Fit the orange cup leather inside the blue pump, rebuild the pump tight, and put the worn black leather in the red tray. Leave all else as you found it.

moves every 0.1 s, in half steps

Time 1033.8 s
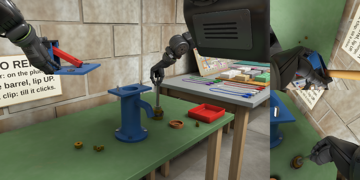C516 R525562485502600499411503546006t516531604i519547604m505551605r492534553l483533547e614489472 L430519415514507599491401508081t513510603i519405602m504406605r491404600l476418589e448478304

R503496503500390504500t497517494r500500498l500500498
R503496507502406504500t497517493r500500498l500500498
R500496506502414504500
R502496504501400502500t496517493i500495498r500500498l500501498e479552496
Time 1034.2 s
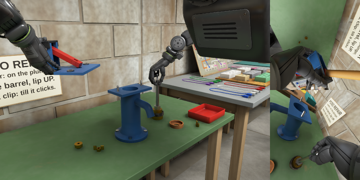C516 R525562485502600501400503491006t516531604i519547604m505551606r492534551l482533545e612483473 L430520415514507599490401508081t513510603i519405602m504406605r491404600l476418589e448478304

R502496499499380503500
R501498497497364503500
R500498496495362504500t495517493m500488494r500501498l500501499e391546487
R500496496495398504500
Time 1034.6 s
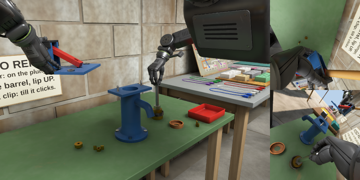C516 R525562486501600501433502425005t516531604i520546604m505551606r492534548l482534544e602493472 L430519415514507599491401508081t513510603i519405602m504406605r491404600l476418589e448478304

Rt495513495i499497499m500490495
Rt498505498i500499499m499496498r500500501
Rt501500500i500501500m499500500l500499501 Lr499522505
Rt501499500i500501500m499501500r500499501
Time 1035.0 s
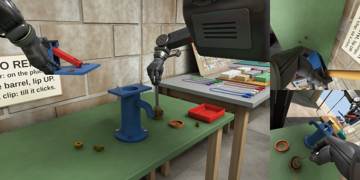C516 R525561486500600500445500416008t516529604i520547604m505552606r492534549l482534544e595494471 L430519415514507599491401508081t513510603i519405602m504406605r491404600l476418589e448478304

R503498497500506500500t500498500i500502500m500501500
R503498497500544500500t499498500i500502500m500502500
R504500498500588500500t499496500i500505501m500504500r500500501e575482508
R506498500503620501500t497495500i500506501r500500503l501499502
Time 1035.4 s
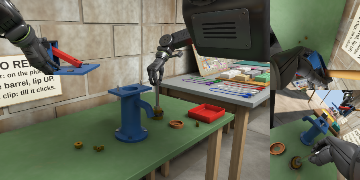C516 R524562486502600501423502437016t516525604i520551604m505555606r492534550l482533544e601493471 L430520415514507599490401508081t513510603i519405602m504406605r491404600l476418589e448478304

R507496497501632502500t496495500i500506501r500500503
R504494494500618504500i500503501r500499503l500500504e542430508
R502494495498596505500t499500500m501500499r500500502
R502496495498580505500i500501500e485424506
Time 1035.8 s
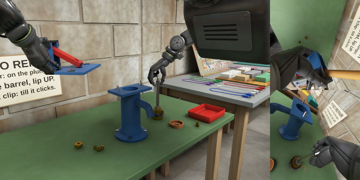C516 R525562486502600501400502498022t513522604i520555605m505556605r492533553l482533548e611482473 L430519415514507599491401508081t513510603i519405602m504406605r490404600l476418589e448479304

R504498494497572503500r500500501l500500501e494466502 Le496494506
R505498491498584501500r500500502l500500501
R505498496498604501500
R503494503503626503500
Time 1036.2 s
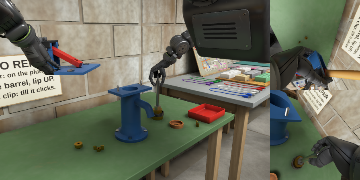C516 R525562484503600498412503548021t513522604i520556605m506556605r492533555l482533549e612481473 L430519415514507599491401508081t513510603i519405602m504406605r490404600l476418589e448478304

R500492506506636504500
R500494504506612504500t500505500i500496500m500495500
R501496502503568503500
Ri500496500m500495500
